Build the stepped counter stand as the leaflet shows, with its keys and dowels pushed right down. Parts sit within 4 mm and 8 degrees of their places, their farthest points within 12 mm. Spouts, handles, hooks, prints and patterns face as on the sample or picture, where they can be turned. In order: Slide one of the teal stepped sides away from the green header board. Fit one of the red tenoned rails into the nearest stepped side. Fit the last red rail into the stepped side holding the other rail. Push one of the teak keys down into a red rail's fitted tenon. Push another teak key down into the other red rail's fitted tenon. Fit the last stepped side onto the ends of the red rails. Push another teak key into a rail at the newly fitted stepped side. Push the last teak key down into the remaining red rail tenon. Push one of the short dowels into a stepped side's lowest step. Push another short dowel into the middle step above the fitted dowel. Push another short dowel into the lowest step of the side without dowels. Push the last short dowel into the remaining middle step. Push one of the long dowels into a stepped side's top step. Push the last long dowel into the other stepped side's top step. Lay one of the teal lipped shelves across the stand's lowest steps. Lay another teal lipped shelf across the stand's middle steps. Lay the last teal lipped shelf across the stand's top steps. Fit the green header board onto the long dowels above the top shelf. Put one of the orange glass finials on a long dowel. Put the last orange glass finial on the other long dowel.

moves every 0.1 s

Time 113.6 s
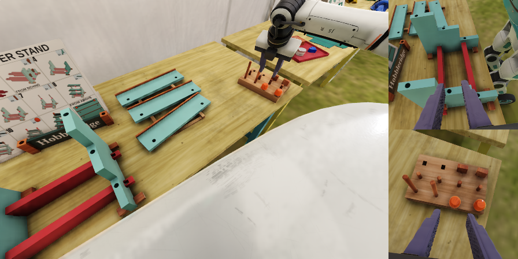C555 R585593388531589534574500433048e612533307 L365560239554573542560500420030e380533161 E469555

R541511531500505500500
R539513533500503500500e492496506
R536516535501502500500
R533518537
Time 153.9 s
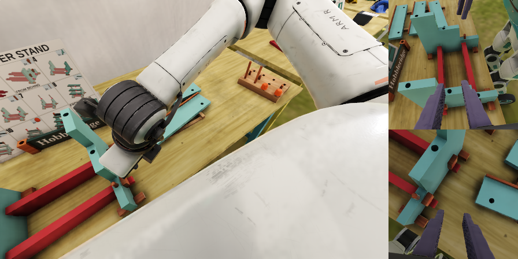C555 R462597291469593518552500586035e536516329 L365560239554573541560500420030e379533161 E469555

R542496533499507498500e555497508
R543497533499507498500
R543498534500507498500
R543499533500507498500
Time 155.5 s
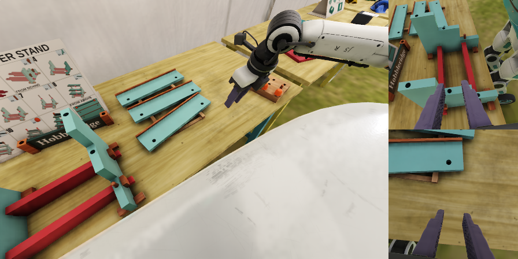C555 R539599347484596522583501556035e617535300 L365560239554573541560500420030e380533161 E469555

R543506532499507498500
R543507531500508498500
R543506531500508499500
R544506531499507499500
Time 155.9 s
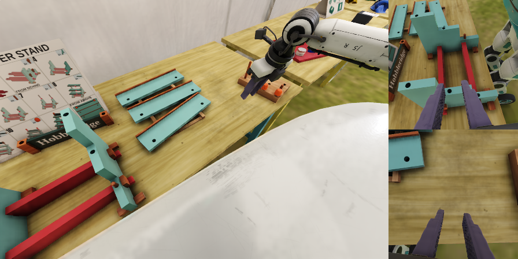C555 R558601361488597522589500546035e621537294 L365560239554573541560500420030e380533161 E469555

R544507530499507499500
R544507530500507499500
R544506529500507499500
R544505529499507499500
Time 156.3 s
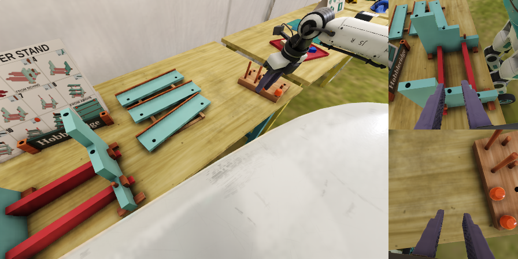C555 R578604374491597521593500536035e621537294 L365560239554573541560500420030e379533161 E469555

R544505529499506499500
R545505529500505499500
R545505528500505499500
R545504528500504499500
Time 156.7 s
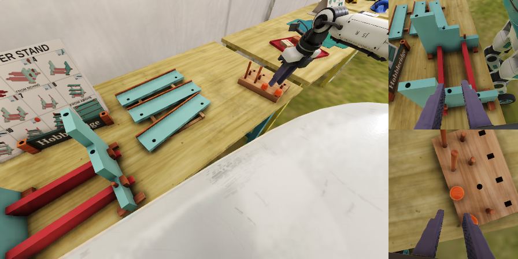C555 R598606386493598520596501529035e618536299 L365560239554573541560500420030e379533161 E469555

R543503527500503499500e485494518
R535502522e486492518 Le500498499
R525502515501501499500
R513500509
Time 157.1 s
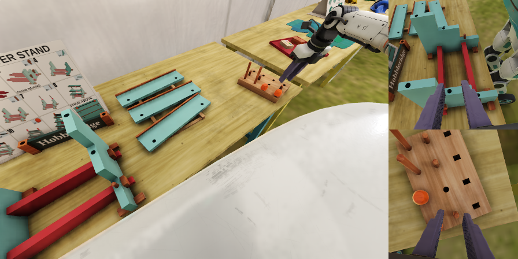C555 R613608395494598520597500526035e612534307 L365561239554573541560500420030e380534161 E469555

hold
hold
hold
hold
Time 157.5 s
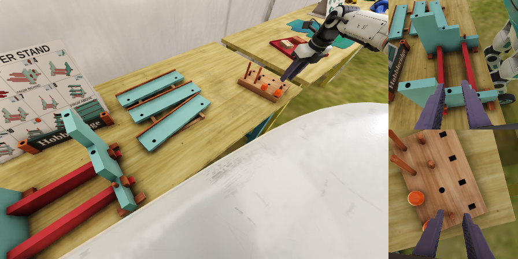C555 R614608396495598521597500526035e611534307 L365561239554573541560500420030e380534161 E469555

hold
R500500499
hold
hold
hold
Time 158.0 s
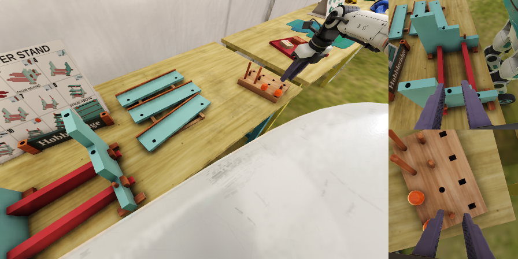C555 R614608395495598521597500526035e612534307 L365561239554573541560500420030e380534161 E469555

R500507499
R500515499
R500521500
R500523500
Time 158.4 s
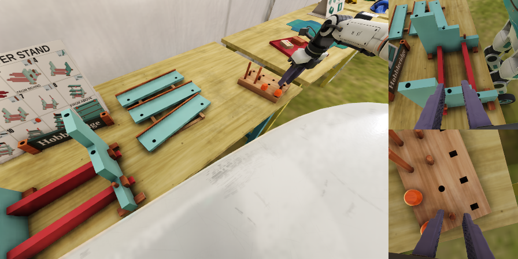C555 R614615395495598521597500526035e611535307 L365561239554573541560500420030e380534161 E469555

R500520500
R500514500
R500507500
hold
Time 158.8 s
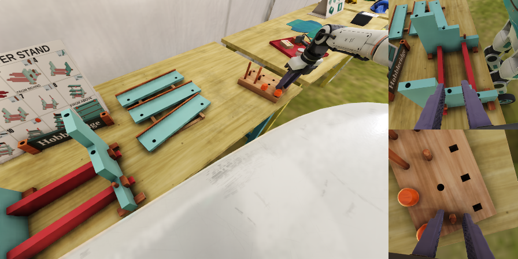C555 R614620395495598521597500526035e610536309 L365561239554573541560500420030e380534161 E469555

hold
R500500500500500500466
hold
hold
hold
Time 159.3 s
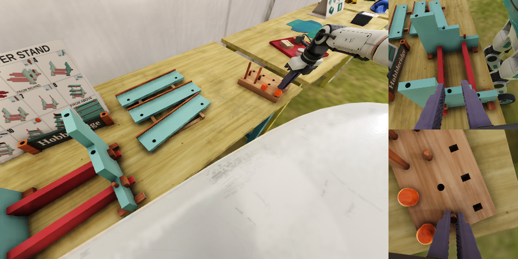C555 R614620395495598521597500526011e610536309 L365561239554573541560500420030e380534161 E469555

hold
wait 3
R500488500
R499476499
R493466496
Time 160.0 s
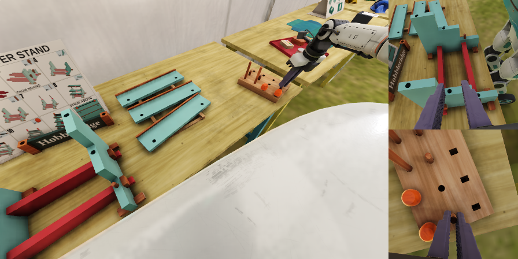C555 R614615395495598521597500526011e611536307 L365561239554573541560500420030e380534161 E469555

R486462492500499500500
R474464485499498500500
R464470479499498500500
R458477476499498500500
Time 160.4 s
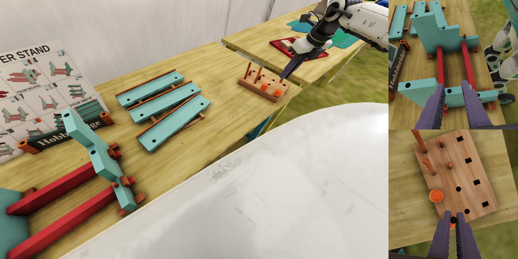C555 R603600389495598521596499528011e617535301 L365561239554573541560500420030e380534161 E469555

R455482474499497501500
R453487473499497501500e505505492
R452490473499497501500e503505495
R452492473499497501500e501502499
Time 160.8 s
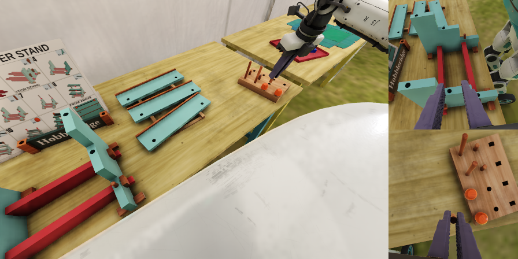C555 R583592378494598521595499532011e619536297 L365560239554573541560500420030e379533161 E469555

R452493472499497501500
R451495471499497501500
R451496471499497501500
R452496472499497500500
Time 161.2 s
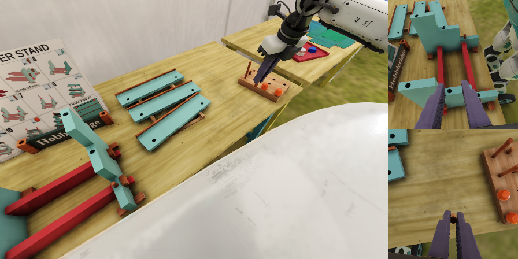C555 R562589366493598521594499535011e618535298 L365560239554573541560500420030e379533161 E469555

R452496472e489491514
R452497471499498501500e487487516 Le500498499
R452497472500497501500e484486518
R453497472e479485521
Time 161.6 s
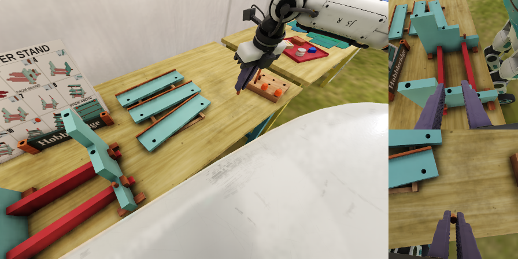C555 R541588354492598521592499539011e612531306 L365561239554573541560500420030e379534161 E469555

R453497471499498501500e476483522
R453497472499498501500
R453496472499498501500
R452497472500498501500
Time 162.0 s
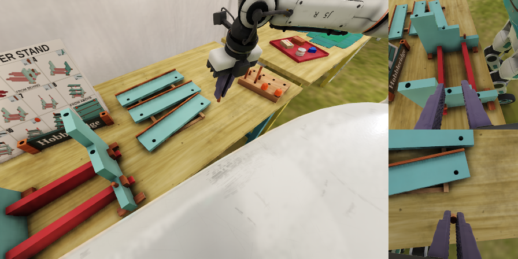C555 R520587342492598520591499541011e600523316 L365560239554573541560500420030e379534161 E469555

R453497472500498500500
R453496472e454478519
R453496472499499501500
R453496472500499501500
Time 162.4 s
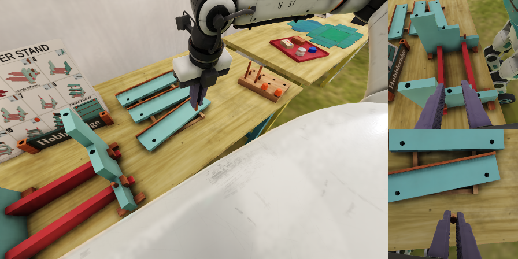C555 R499585330492598520590499543011e579514326 L365560239554573541560500420030e380534161 E469555

R453496472
R453496472500498501500
R453496472e446488500
R453496472e446488496
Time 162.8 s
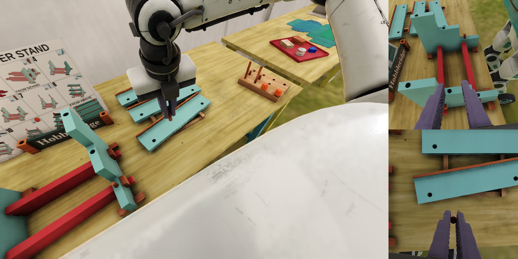C555 R478583318491598520590499544011e555508328 L365560239554573541560500420030e379534161 E469555

R452495472e446491492
R452496472e447494488
R453497473
R453497473500499501500
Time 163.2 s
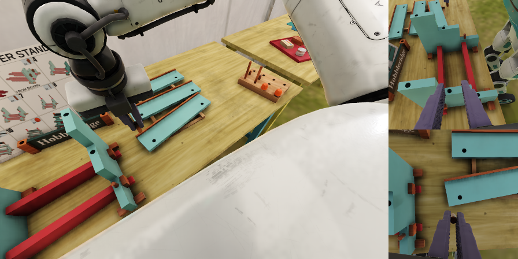C555 R457582306491598520590499544011e531505324 L365560239554573541560500420030e380534161 E469555

R453498473
R453500473
R454501474
R463502479
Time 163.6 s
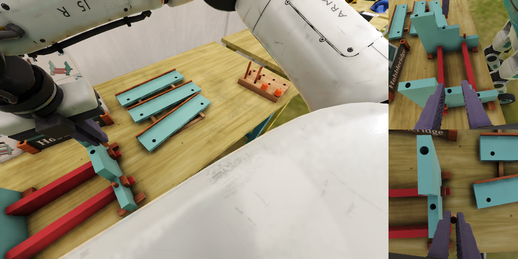C555 R436582294491598520589499545011e510507313 L365560239554573541560500420030e380534161 E469555

R474502486
R487502494
R496501499
hold
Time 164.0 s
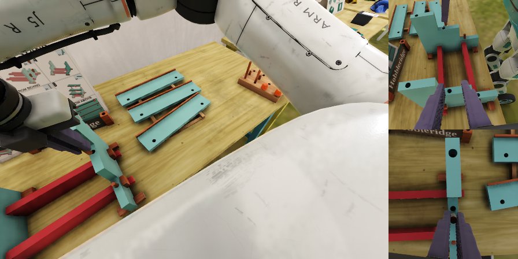C555 R429582290490598520589500545011e503508309 L365560239554573541560500420030e380534161 E469555

hold
hold
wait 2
R500499501
hold
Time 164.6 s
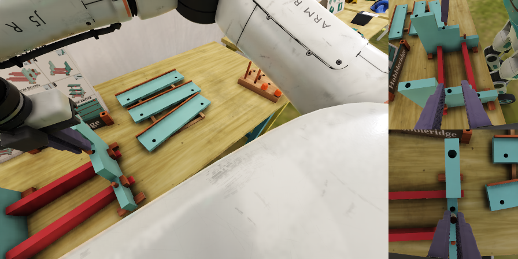C555 R429582291490598520589500545011e504508309 L365560239554573541560500420030e379534161 E469555

hold
hold
R497504505
R495509509
R496512507
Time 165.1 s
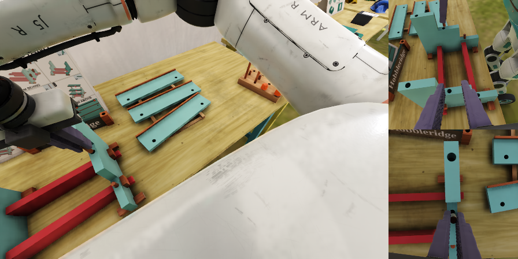C555 R428584293490598520589500545011e503510309 L365560239554573541560500420030e379534161 E469555

R498513502
R500514500
R500515500
R501516501
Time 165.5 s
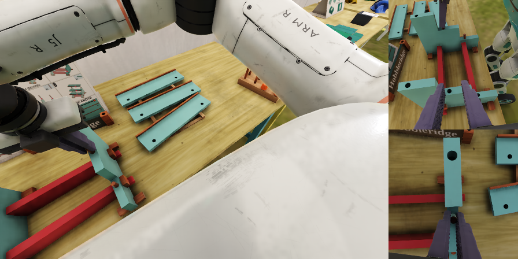C555 R427589293490597520589500545011e502512310 L365560239554573542560500420030e379534161 E469555

R501516501
R501512501
hold
hold
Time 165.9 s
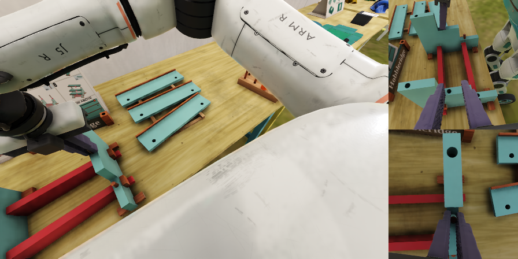C555 R427591293489597520589500545011e502513310 L365560239554573542560501420030e379534161 E469555

R501505500
R501501500499500499513
R500500500
hold
